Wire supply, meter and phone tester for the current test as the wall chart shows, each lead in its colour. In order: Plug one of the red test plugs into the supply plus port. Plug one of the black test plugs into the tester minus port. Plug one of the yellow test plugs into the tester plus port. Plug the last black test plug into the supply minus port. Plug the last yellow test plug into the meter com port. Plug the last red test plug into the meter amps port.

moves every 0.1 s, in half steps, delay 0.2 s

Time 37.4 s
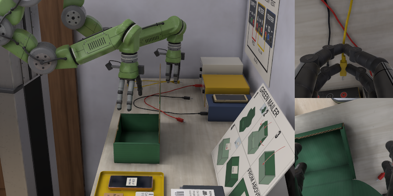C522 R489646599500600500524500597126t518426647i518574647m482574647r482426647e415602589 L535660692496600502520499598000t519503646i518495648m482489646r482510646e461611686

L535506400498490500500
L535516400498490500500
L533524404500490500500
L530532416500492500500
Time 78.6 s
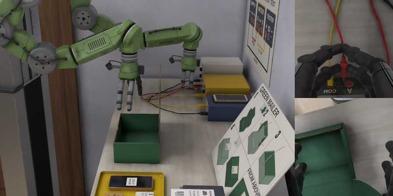C522 R489646599500600500524500597126t518426647i518574647m482574647r482426647e415602589 L550668688494600500508500600000t519501646i518492647m482490646r482511645e476606685

hold
hold
hold
hold
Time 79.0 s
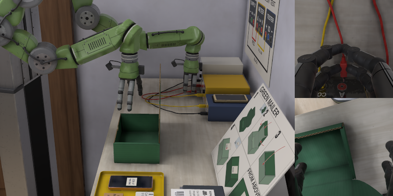C522 R489646599500600500524500597126t518426647i518574647m482574647r482426647e415602589 L553672690495600500505500600000t519501646i518492647m482490646r482511645e479606686

hold
L500500498
hold
L498498498
hold
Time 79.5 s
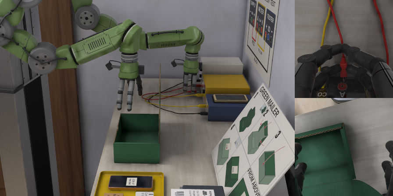C522 R489646599500600500524500597126t518426647i518574647m482574647r482426647e415602589 L553672690495600501505500600000t519501646i518492647m482490646r482511645e479606686

hold
hold
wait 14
L502498498500502500500e508484500
L508500498500504500500e512482500
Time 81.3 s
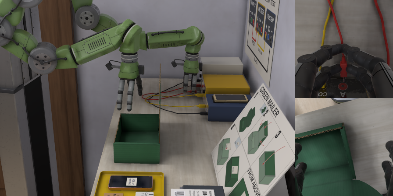C522 R489646599500600500524500597126t518426647i518574647m482574647r482426647e415602589 L553672689495600501505500600000t519501646i518492647m482490646r482511645e479606686

L510498498e512488500
L506500498500502500500e510496500
Re502498500 L508496498e510498500
L510496500e512494500
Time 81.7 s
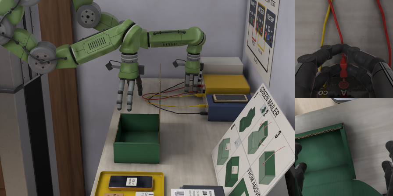C522 R489646599500600500524500597126t518426647i518574647m482574647r482426647e415602589 L554672689495600501507500600000t519501646i518492647m482490646r482511645e480603686

L510496500e514492500
L510496498
L506496498
hold
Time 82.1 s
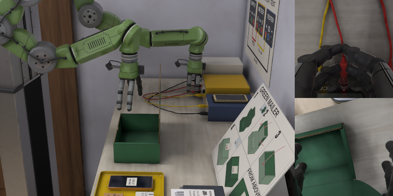C522 R489646599500600500524500597126t518426647i518574647m482574647r482426647e415601589 L557672689494600501507500600000t519501646i518492647m482490646r482511645e483602686

hold
L508496498
L512494498
L516494498
L516494498
